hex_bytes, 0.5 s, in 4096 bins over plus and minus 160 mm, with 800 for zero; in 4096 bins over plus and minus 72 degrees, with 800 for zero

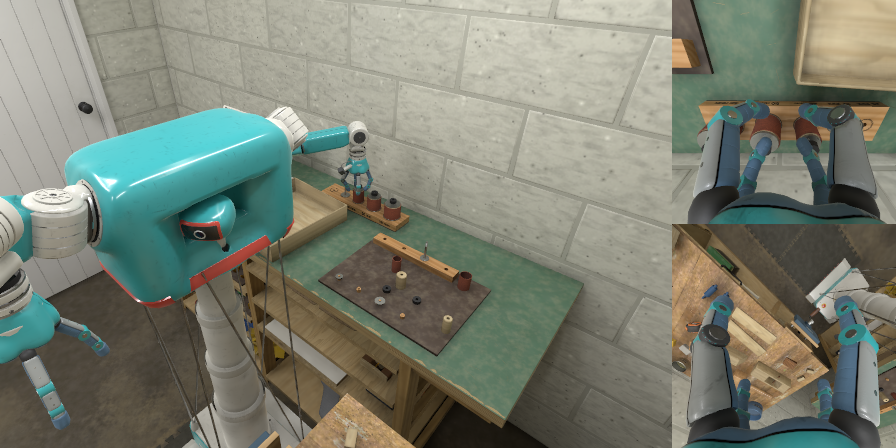R -369 446 303, -5 100 -7, 68 9 73, 126, tips 0 -73 123, 72 0 123, 0 72 123, -72 0 123. L 70 765 1318, 0 100 1, -100 0 -6, 47, tips 0 30 123, 30 0 123, 0 -30 124, -30 0 123. Base. Camera 901, -1 58 82, 100 1 0

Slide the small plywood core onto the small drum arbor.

800800800800800800000800800800800800800800800800800800800D9E6A47F6800800800A10800800800800800800800800800800800800800800800
